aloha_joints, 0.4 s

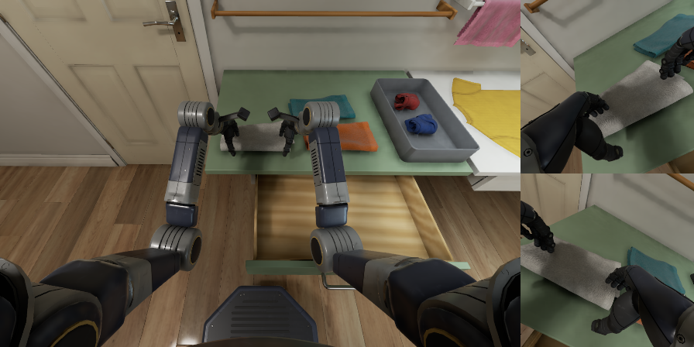R joints -15 37 8 80 1 -80 12, 604 -81 846, -4 21 -98, 100 0 -4, 75, tips 15 2 125, 21 92 125, 3 91 126, -13 92 121, -28 94 108. L joints -9 37 0 80 5 -80 13, 605 88 846, -4 -21 -98, -100 1 4, 74, tips 15 -2 125, 21 -91 126, 4 -92 125, -13 -92 122, -27 -92 108. Torso joints 530. Base. Head 0 55. Camera 106 0 1380, 57 0 -82, 0 -100 0
[-0.155, 0.638, 0.006, 1.402, 0.082, -1.402, 0.230, 0.77, 0.015, -0.002, 0.125, 0.021, -0.091, 0.126, 0.004, -0.092, 0.125, -0.013, -0.092, 0.122, -0.027, -0.092, 0.108, -0.258, 0.640, 0.135, 1.404, 0.017, -1.404, 0.202, 0.78, 0.015, 0.002, 0.125, 0.021, 0.092, 0.125, 0.003, 0.091, 0.126, -0.013, 0.092, 0.121, -0.028, 0.094, 0.108, 0.530, 0.000, 0.000, 0.000, 0.000, 0.961]

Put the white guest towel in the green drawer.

[-0.155, 0.614, 0.006, 1.384, 0.083, -1.362, 0.226, 0.78, 0.015, -0.003, 0.125, 0.021, -0.092, 0.126, 0.004, -0.092, 0.125, -0.013, -0.091, 0.122, -0.027, -0.093, 0.108, -0.260, 0.614, 0.136, 1.387, 0.019, -1.360, 0.204, 0.78, 0.015, 0.002, 0.125, 0.021, 0.092, 0.125, 0.004, 0.091, 0.126, -0.013, 0.092, 0.121, -0.028, 0.093, 0.108, 0.530, 0.000, 0.000, 0.000, 0.000, 0.961]
